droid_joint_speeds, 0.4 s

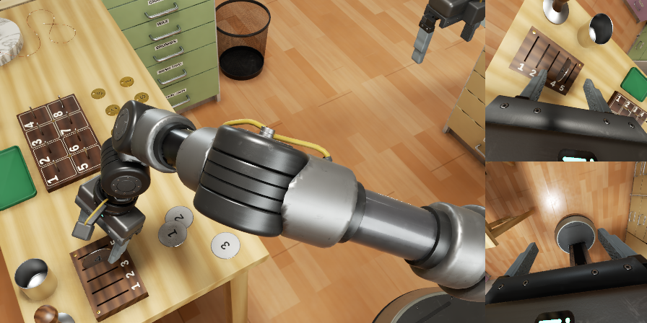R joints 140 -4 -113 90 -61 50 -173, 457 21 272, 0 0 -100, 0 -100 0, 110. L joints -45 131 5 78 -52 13 42, 501 714 92, 8 39 -92, 92 33 22, 68. Torso joints 614. Camera 17 697 889, 51 -29 -81, -50 -87 0

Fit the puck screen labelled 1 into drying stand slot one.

[0.00, 0.00, 0.00, 0.00, 0.00, 0.00, 0.00, 0.00, 0.20, -0.27, 0.28, 0.62, -0.16, -0.68, 1.51, 0.38, 0.000]
